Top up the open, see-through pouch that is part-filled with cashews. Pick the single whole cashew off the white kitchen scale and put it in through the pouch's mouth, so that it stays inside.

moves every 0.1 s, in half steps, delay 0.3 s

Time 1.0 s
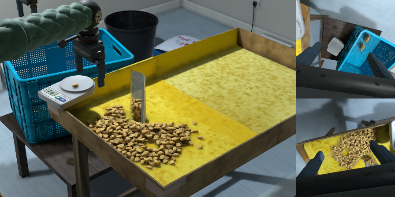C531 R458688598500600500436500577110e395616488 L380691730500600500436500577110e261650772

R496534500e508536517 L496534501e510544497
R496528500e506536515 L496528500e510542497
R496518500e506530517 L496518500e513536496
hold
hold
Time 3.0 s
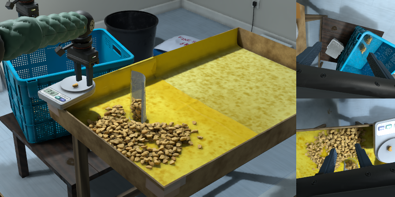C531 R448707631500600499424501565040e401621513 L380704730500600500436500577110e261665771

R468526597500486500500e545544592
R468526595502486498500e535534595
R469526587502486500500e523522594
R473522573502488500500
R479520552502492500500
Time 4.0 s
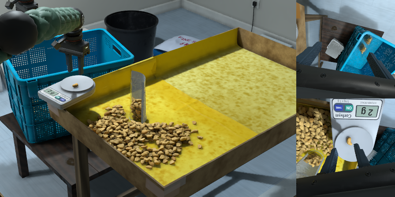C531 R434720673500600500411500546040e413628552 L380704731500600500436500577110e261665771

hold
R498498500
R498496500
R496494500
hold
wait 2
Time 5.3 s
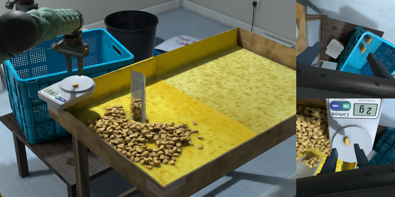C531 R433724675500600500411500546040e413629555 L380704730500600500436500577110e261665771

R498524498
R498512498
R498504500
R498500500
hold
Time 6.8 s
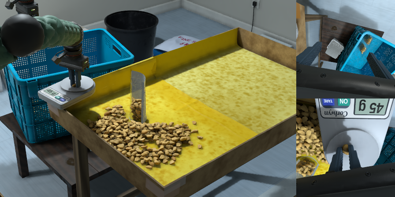C531 R433737676500600500412501547015e416632559 L380704730500600500436500577110e261665771

R561422495502526498500e501502504
R581434496502528498500e520532502
R597454494502528500500e525542511
R604468491502528500500e517532526
R604478493500528498500e511526538
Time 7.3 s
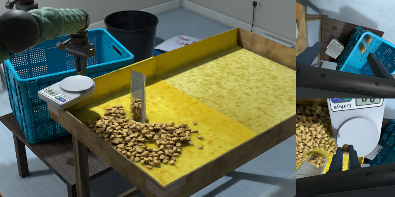C531 R440723675500600501417500556015e413628555 L380704730500600500436500577110e261665771

R599484494500528498500
R603490495502528498500
R597496494502526498500
R581502494500522498500
R565502496500518498500
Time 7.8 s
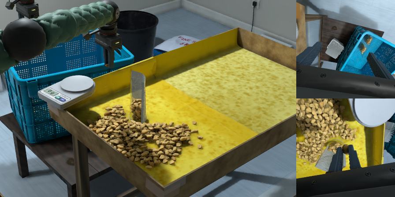C531 R470713674501600502437499578015e417635558 L380704730500600500436500577110e261664771

R543502497500512498500
R525498497500508498500e510532530
R508498499
hold
hold
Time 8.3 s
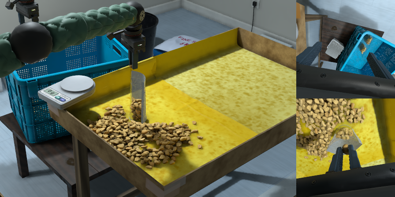C531 R491714672501600502453498588015e419640565 L380704730500600500436500577110e261664771

hold
hold
hold
R496492500
hold
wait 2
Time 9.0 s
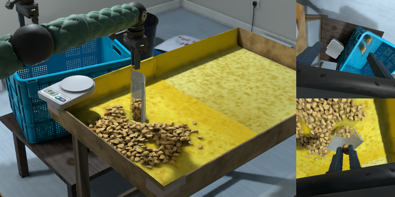C531 R493714672502600502454499589015e420642565 L380704730500600500436500577110e261664771

R504510500
R510528501502502500500
R510552503502504500500
R506570501500504498500
R500576500
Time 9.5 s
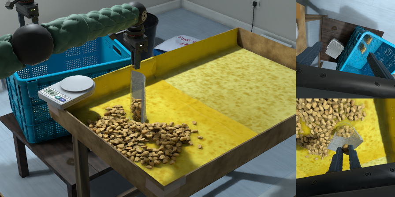C531 R493714672502600503454499589015e420642566 L380704730500600500436500577110e261664771

R498572500
R496566500500500500500
R496552500
R496536500
R498518500
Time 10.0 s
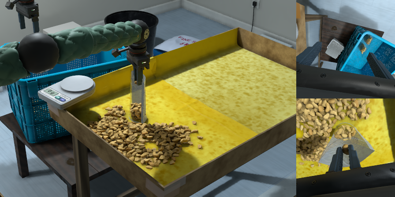C531 R495733673502600503456498590015e423650567 L380704730500600500436500577110e261664771

R498506500
hold
hold
hold
hold
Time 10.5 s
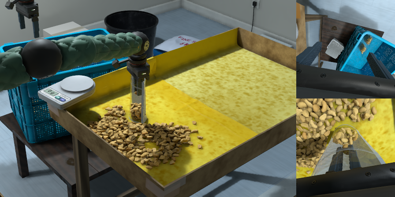C531 R495743673502600503456498590015e424654568 L380704730500600500436500577110e261664771

hold
hold
R496496500500500500513
hold
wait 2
R498490500
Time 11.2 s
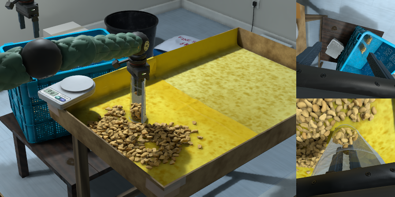C531 R495743673502600503456498590015e424654568 L380704730500600500436500577110e261664771

R498476500
R496454500
R496428500
R496406500
R496396500
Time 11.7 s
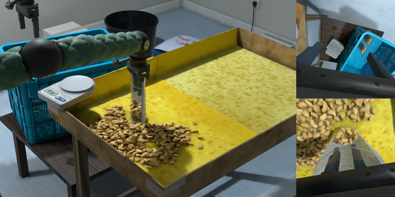C531 R495741673502600503456498590028e424653568 L380704730500600500436500577110e261664771

R492396497500500500540e492486515
R481404494500500500540e493484509
R473416491500500500540e491480505
R467430490500500500540
R467452490500500500540
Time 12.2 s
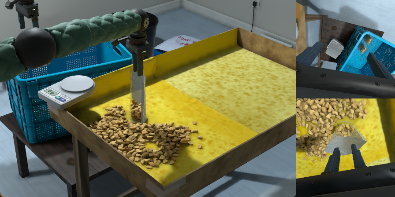C531 R494718673502600503456498590028e421644566 L380704730500600500436500577110e261664771

R473468493500500500522
R482484496
R492492499
hold
hold
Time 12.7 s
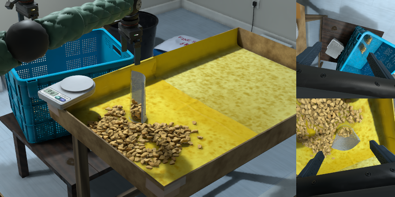C531 R487702670502600504456498590110e418637560 L380704730500600500436500577110e261664771

hold
hold
hold
hold
hold
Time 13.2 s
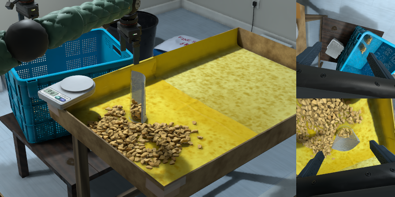C531 R487702670502600503456498590110e418636559 L380704730500600500436500577110e261664771

hold
hold
hold
hold
hold
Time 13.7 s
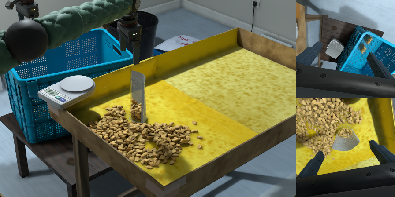C531 R487702670502600503456498590110e418636559 L380704730500600500436500577110e261664771

hold
hold
hold
hold
hold
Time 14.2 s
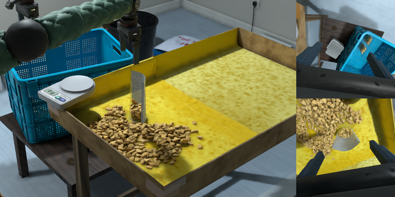C531 R487702670502600503456498590110e418636559 L380704730500600500436500577110e261664771

hold
hold
hold
hold
hold
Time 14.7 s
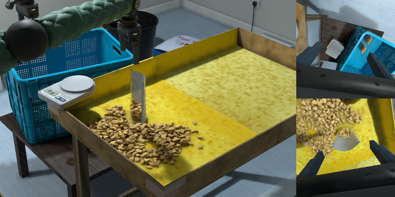C531 R487702670502600503456498590110e418636559 L380704730500600500436500577110e261664771

hold
hold
hold
hold
hold
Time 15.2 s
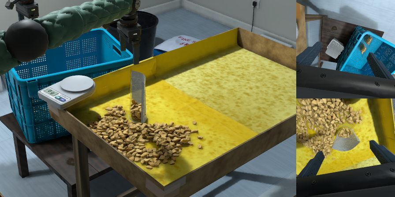C531 R487702670502600503456498590110e418636559 L380704730500600500436500577110e261664771

hold
hold
hold
hold
hold
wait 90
done
